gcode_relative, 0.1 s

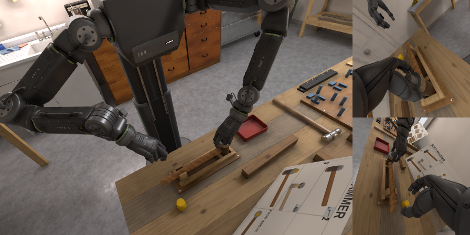R 383 -211 201, 0 1 -100, 70 71 0, 44, tips 13 11 104, 20 67 105, 5 67 105, -8 34 55, -18 33 50. L 428 56 101, 1 -2 -100, -4 100 -2, 53, tips 13 -6 105, 20 -71 106, 5 -72 106, -8 -34 54, -18 -33 49. Base. Camera 738 -272 688, -65 31 -70, 55 82 -15

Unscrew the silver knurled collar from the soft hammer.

T1 G91 G1 X0.0 Y0.0 Z0.0 A0.0 B0.0 C0.0 S43.6
T2 G91 G1 X0.3 Y0.7 Z-0.2 A0.2 B0.0 C-11.7 S51.7
